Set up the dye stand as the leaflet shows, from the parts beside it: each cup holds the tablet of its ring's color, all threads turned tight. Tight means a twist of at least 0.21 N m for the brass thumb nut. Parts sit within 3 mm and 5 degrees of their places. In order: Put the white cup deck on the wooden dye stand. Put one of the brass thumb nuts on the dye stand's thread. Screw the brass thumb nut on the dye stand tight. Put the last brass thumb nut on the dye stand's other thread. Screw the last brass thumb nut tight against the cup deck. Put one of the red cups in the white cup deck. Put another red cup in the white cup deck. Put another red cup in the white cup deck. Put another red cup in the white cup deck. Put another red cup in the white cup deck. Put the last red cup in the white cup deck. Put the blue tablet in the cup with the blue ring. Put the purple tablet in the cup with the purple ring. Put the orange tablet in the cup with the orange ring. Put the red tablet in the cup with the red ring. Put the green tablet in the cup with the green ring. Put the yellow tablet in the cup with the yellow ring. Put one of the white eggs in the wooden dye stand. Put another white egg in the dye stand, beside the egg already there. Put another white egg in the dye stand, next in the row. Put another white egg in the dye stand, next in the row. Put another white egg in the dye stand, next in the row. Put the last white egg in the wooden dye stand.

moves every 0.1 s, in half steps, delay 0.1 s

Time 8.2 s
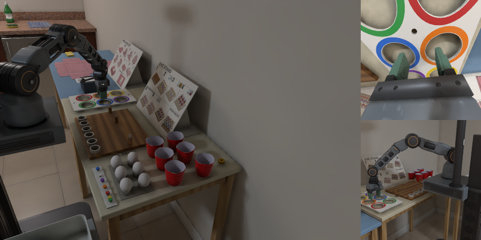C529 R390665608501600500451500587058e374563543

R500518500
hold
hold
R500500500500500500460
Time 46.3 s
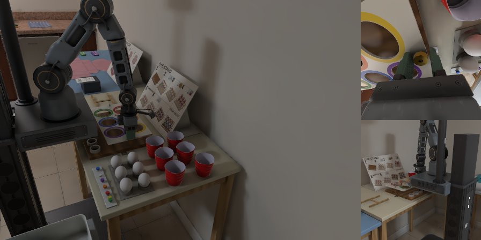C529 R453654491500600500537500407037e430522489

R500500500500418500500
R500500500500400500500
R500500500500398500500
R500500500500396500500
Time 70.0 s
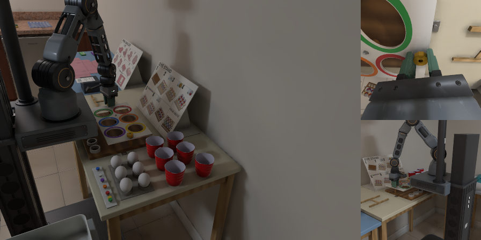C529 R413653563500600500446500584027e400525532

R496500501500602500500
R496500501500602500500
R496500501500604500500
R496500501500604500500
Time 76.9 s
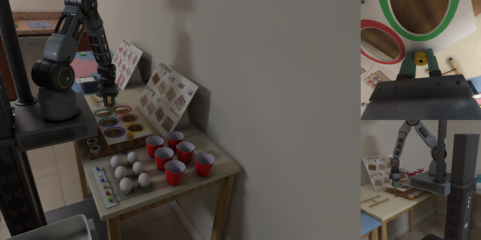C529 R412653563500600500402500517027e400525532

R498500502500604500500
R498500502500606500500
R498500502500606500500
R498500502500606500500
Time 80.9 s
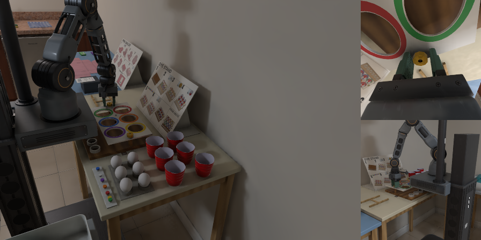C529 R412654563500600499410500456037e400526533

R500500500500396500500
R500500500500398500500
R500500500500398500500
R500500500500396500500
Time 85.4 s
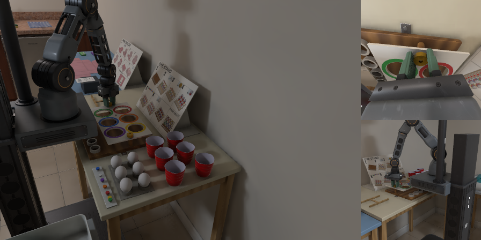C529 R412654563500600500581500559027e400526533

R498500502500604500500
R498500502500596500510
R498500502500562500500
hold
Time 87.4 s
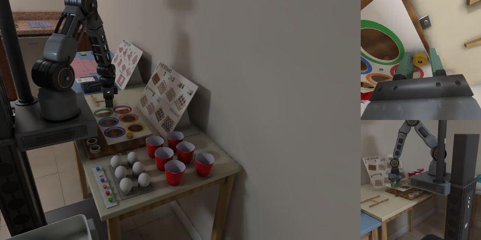C529 R412654564501600500454500589037e400526533

R502500498498398500500
R500500500500396500500
R500500500500396500500
R500500500500396500500
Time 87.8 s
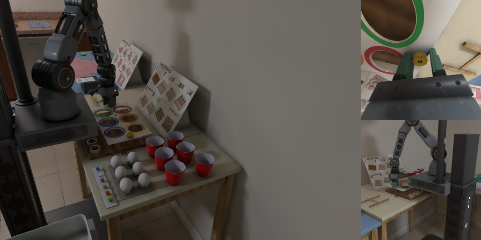C529 R412654563501600500405501530037e400526533

R500500500500396500500
R500500500500396500500
R500498500500398500500
R500498500500398500500
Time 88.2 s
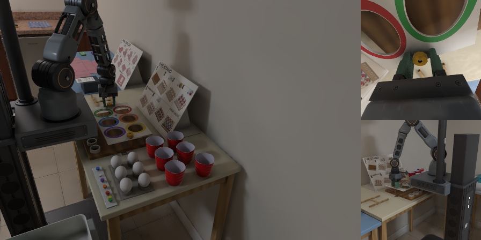C529 R412654563500600500411500454037e400526533

R500500500498396500500
R500500500498396500500
R500500500500398500500
R502500500502398500500
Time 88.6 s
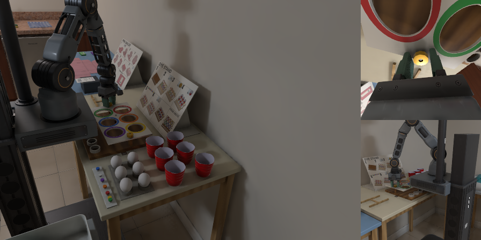C529 R412654563500600500470500405037e400526533

R502500500500396500500
R500500500500396500500
R500500500500398500500
R500500500500404500500
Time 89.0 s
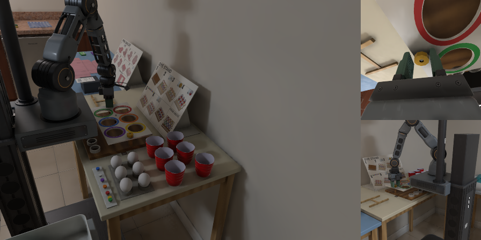C529 R412654563500600500546500411037e400526533

R500500500500440500500
hold
hold
R500500500500500500463
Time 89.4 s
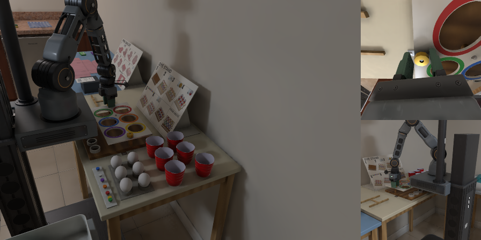C529 R412654563500600500568500427037e400526533

hold
hold
hold
hold
hold
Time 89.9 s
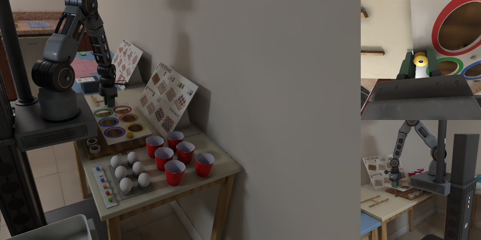C529 R412654563500600500568499427027e400526533

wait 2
R498500502500546500500
R498500502500590500500
R498500502500604500500
R498500502500606500500
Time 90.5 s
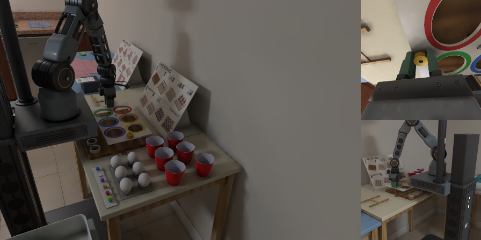C529 R412654563500600500532500405027e400526533

R498500502500608500500
R498500502500608500500
R498500502500606500500
R498500502500606500500
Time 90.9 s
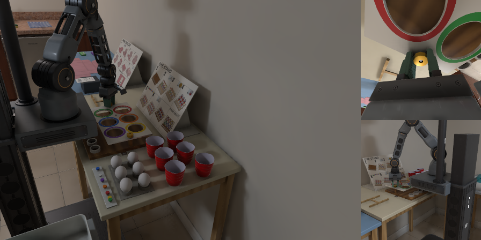C529 R412654563500600500446500416027e400526533

R498500502500608500500
R498500502500608500500
R498500502500608500500
R498500502500608500500
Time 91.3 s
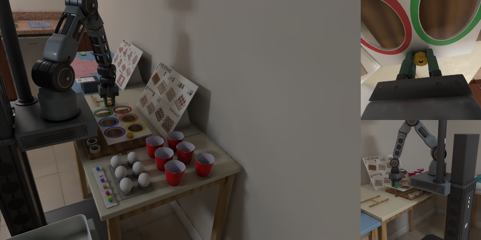C529 R412654563500600500404500471027e401526533

R498500502500606498500
R498500502500606498500
R498500502500608500500
R498500502500608500500
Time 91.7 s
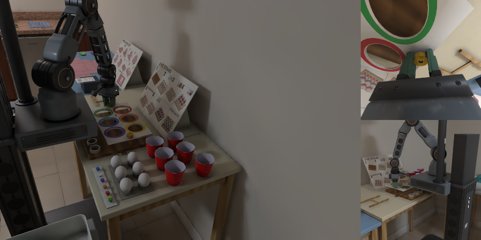C529 R412654563500600500413500549027e401526533

R498500502500608500500
R498500502500606500500
R498500502500608500500
R498500502500608498500
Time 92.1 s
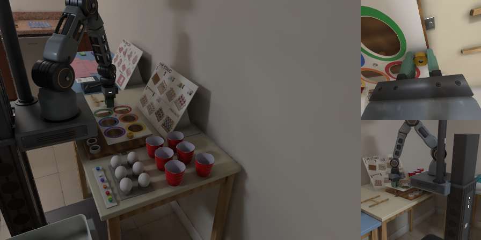C529 R412654563500600500474500597027e401526533

R498500502500606498500
R498500502500604500500
R498500502500586500500
R498500502500564500500
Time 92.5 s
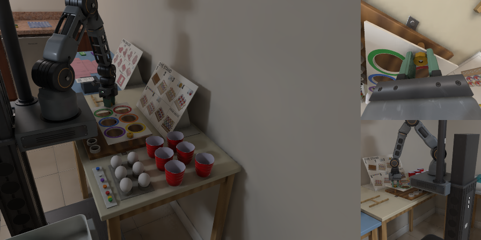C529 R412654563500600500549500587027e401526533

R498500502500548500500
R498500502500536500500
R498500502500528500500
R498500502500522500500
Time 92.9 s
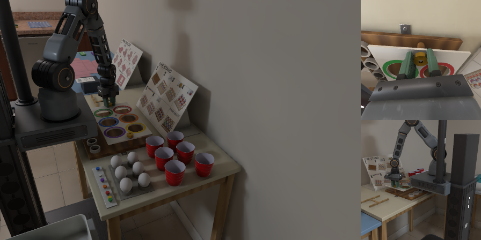C529 R412654563500600500574500567027e401526533

R498500502500516500500
R498500502500510500500
R498500502500508500500
hold
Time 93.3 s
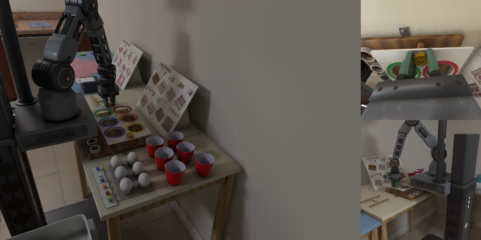C529 R412654563500600499579500561027e400526533

hold
hold
R498500502502504500500
hold
R498500502500504500500
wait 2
R500500500500500500500
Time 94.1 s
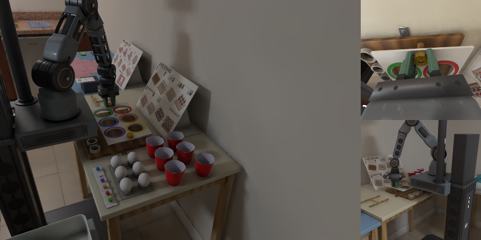C529 R412654563500600499580500560027e400526533

hold
hold
hold
R500500500500500500513
hold
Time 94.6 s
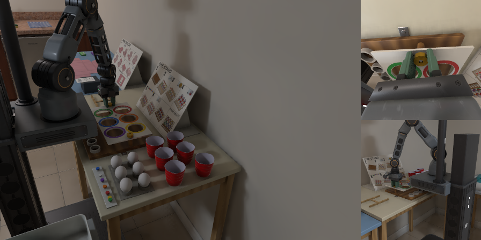C529 R412654563500600499580500560027e400526533

hold
hold
hold
hold
R500482500500504500540
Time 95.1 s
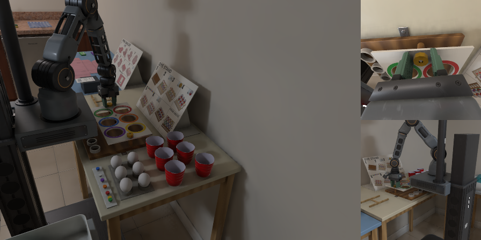C529 R412654563500600499580500560040e400526533

R503466497502502500540
R521464483502496502540
R542472469500490502536
R564478454502486502500
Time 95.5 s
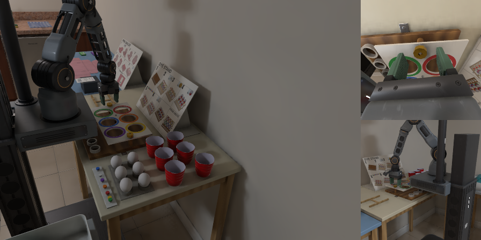C529 R415648561500600501579500561071e401521526

R576480443503484503500
R583482437503484503500
R585484437502482502500
R583486437502482502500
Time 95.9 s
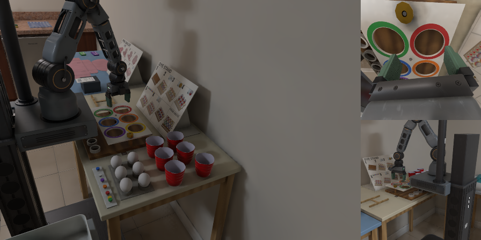C529 R432644548497600503571500570094e410518515

R583488437502482502500
R585488437502482502500
R584490435501482504500
R584492435501482504500
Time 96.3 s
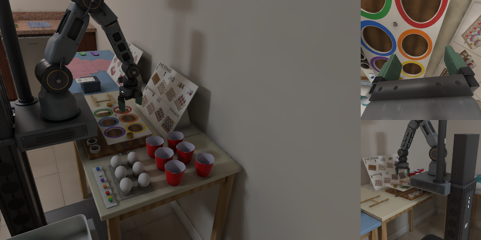C529 R450641534494600505561500579094e418518506

R585494437501484504500
R585494437500484502500
R585496437500482502500
R585498437501482504500
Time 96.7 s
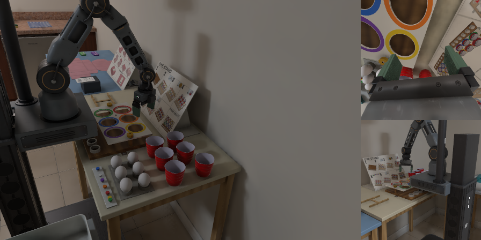C529 R468639519491599505550500586094e426522499

R585502437501482504500
R584504435501482504500
R584506435500484502500
R583514437500484502500
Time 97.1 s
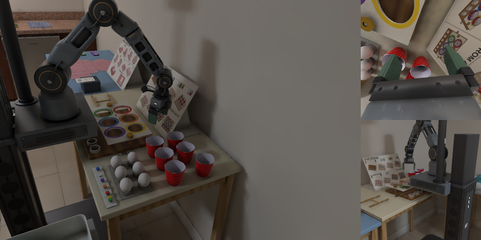C529 R486639505487599505538500592094e437529493

R578522443501484504500
R556528457501486504500
R533530475500490500500
R514520491
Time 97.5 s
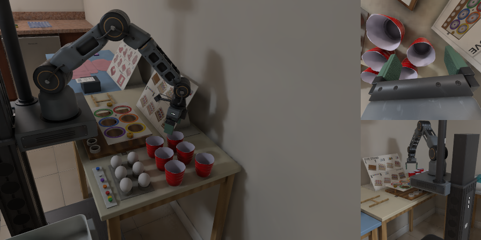C529 R501644494483598504528500596094e446539488

hold
R500500500498500500500
hold
R500500500500500500500
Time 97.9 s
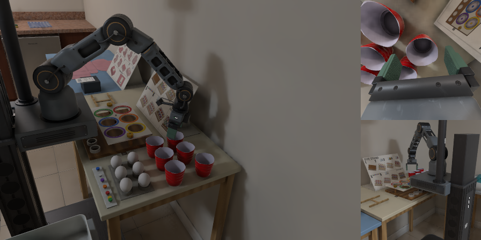C529 R502646493484599503526501596094e447540488

R500506500
R500526502
R502546502
R502548502
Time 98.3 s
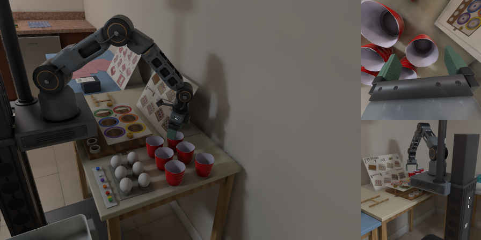C529 R502650493484599504526501596094e449543489

R500536500502500500500
R498520500
hold
hold
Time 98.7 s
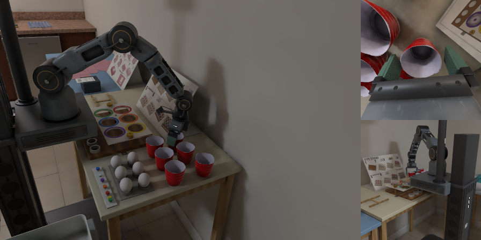C529 R502657493484599504526500596094e451546489

R500498500500500500478
hold
hold
hold
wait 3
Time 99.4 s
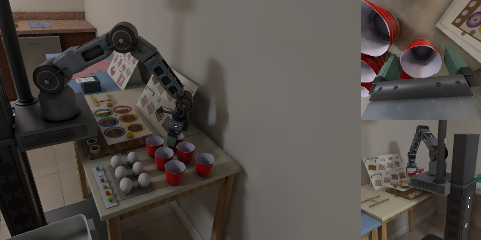C529 R502656493484599504526500596086e451546489

hold
hold
hold
hold
R500500500500500500496
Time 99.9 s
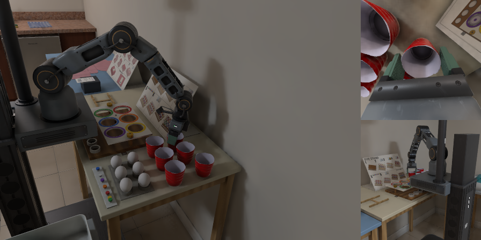C529 R502656493484599504526500596073e451546489

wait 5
R500476500500498500500
R496448501500494500500
R485424505500492500500
R470412511500490500500
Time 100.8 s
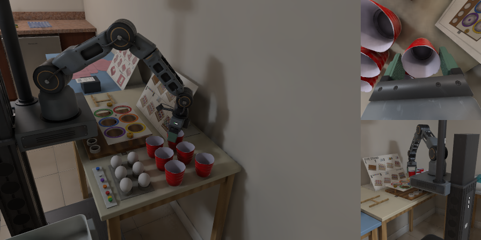C529 R500646494484599504523500597073e446539489

R449416519500488500500
R430430527500488500500
R415452532498488502500
R407472534498488502500
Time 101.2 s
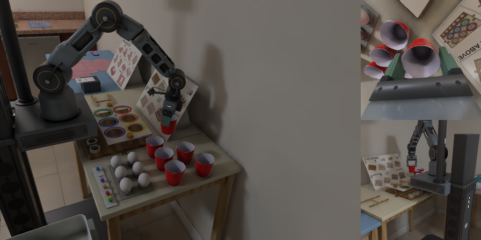C529 R489632498484599502515500599073e432525491

R403492535500488502500
R401506535500488502500
R403518535500488500500
R411526533500490500500
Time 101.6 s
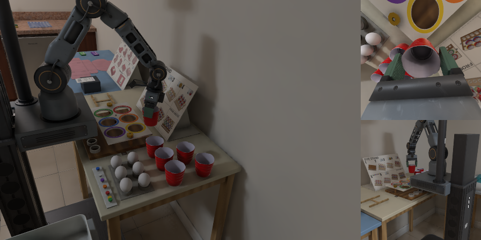C529 R468631506483599500506501600073e421517494

R432532525500492502500
R456532515500494502500
R481518506
hold
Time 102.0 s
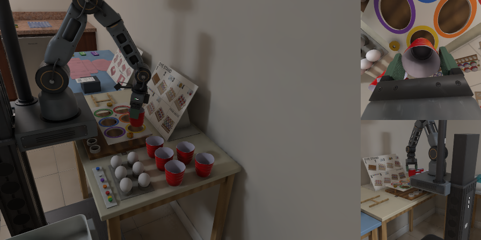C529 R455637511483599499500501600073e419517497

R500500500
hold
hold
hold
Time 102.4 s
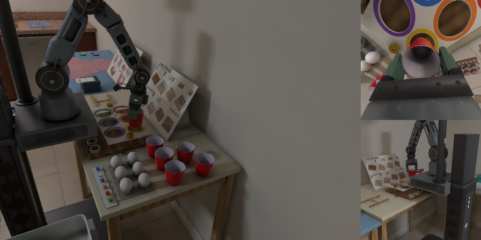C529 R455638511483599499500501600073e419517497

R500522500
R500546500
R500556500502500500500
R500552500
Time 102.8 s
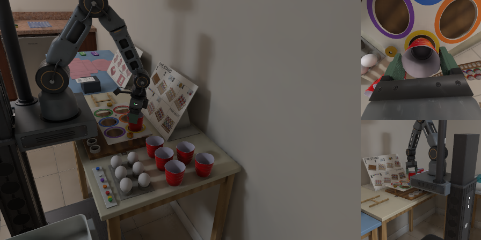C529 R455646511483598500500500600073e426521499

R500540498
R500526500500500500518
R500512500
hold
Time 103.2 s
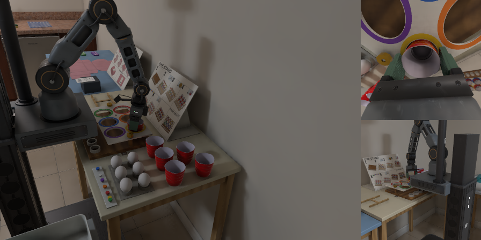C529 R455652511483598500500500600073e431525501

hold
hold
hold
hold
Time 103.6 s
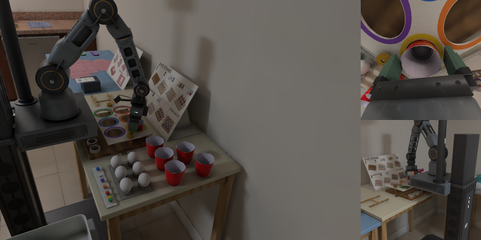C529 R455652511483599500500500600091e431525501

hold
R500478500
R500456500500500500503
R503452497
R514460491500500498500
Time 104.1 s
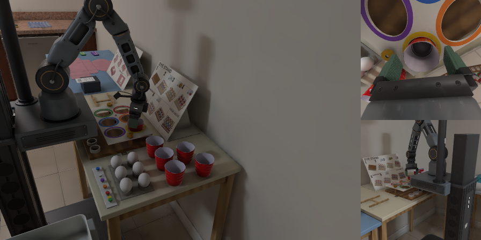C529 R455644511483599500500500600091e425521499

R540472477499500496500
R562482462501500496500
R577490451501500494500
R584496445498500492500
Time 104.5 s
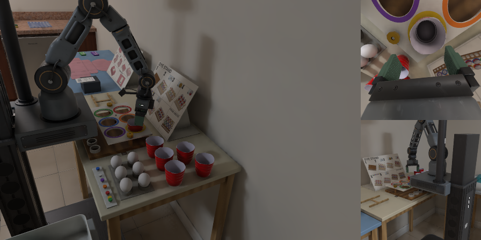C529 R467640503487599501501499600094e426521494

R588500444498500492500
R589502446499500494500
R588504444498500492500
R586506445500498492500
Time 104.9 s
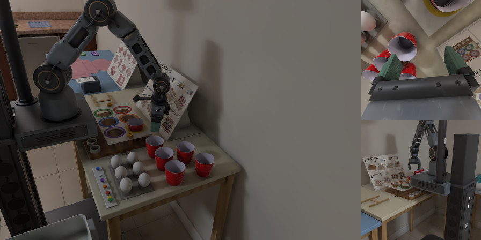C529 R486640491491600500501500600094e435526488

R586508445500498492500
R589512446498500492500
R587514447498500492500
R581518450500500492500
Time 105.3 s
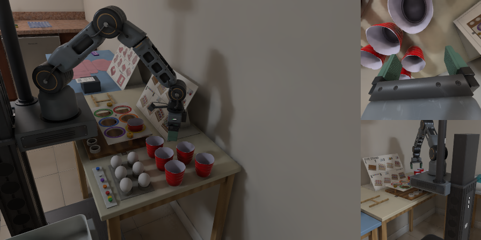C529 R505643478496600500500500600094e444536482

R562522462500500492500
R540522477
R520512490
R505504497
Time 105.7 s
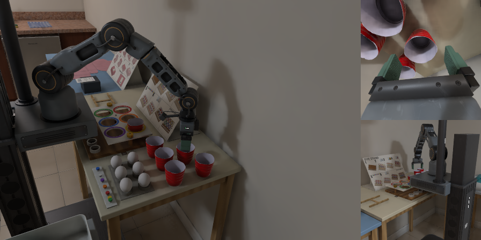C529 R514646472500600500500500600094e449543479

hold
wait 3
R500500502
hold
hold
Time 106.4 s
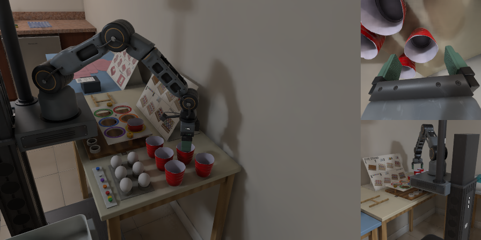C529 R514647472500600500500500600094e449543479

hold
R500524500
R500548500
R502550500
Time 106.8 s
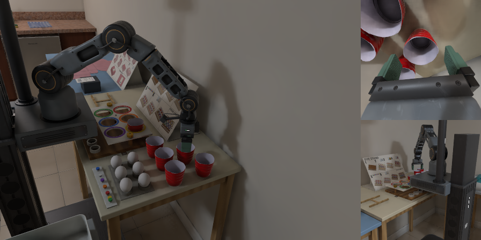C529 R514652472500600500500500600094e451546479

R502534500
R500516500500502498500
R498506500
hold
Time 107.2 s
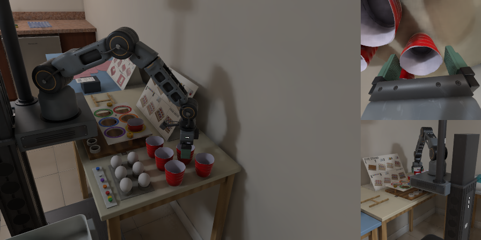C529 R514657472500600500501500600094e452549479

R500500500500500500478
hold
hold
hold
hold
